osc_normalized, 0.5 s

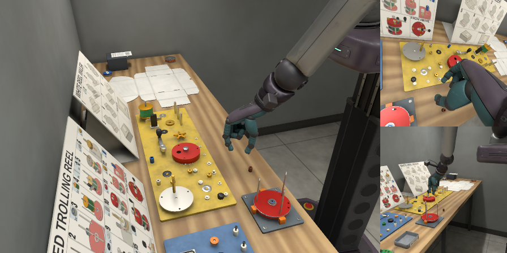R 414 140 135, 2 15 -99, 84 -53 -6, 17, tips 15 24 124, 15 70 125, 6 43 74, -10 40 66, -21 39 59. Base. Camera 629 773 614, -11 -84 -53, -99 15 -3

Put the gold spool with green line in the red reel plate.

[0.367, -0.639, -0.007, -0.048, 0.006, 0.003, 1.00, 0.008, 0.109, -0.033, 0.016, -0.119, -0.034, 0.000, 0.000, -0.010, 0.000, -0.001, -0.008, 0.003, 0.000, -0.003, 0.000, 0.000, 0.000]
